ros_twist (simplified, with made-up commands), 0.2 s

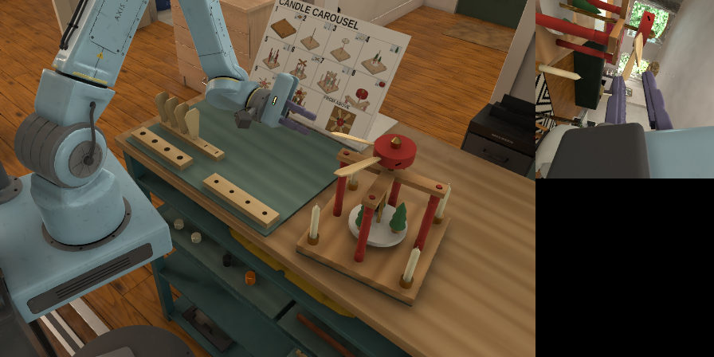R 465 -164 211, 31 -94 -12, 46 4 89, 19. Base. Camera -30 -710 710, 45 61 -65, 81 -59 1

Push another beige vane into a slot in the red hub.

twist: {linear: {x: -0.049, y: 0.200, z: -0.053}, angular: {x: 0.63, y: 0.09, z: -0.29}}
gripper: {position: 0.019}
cmd_vel: {linear: {x: 0.000, y: 0.000}, angular: {z: 0.00}}
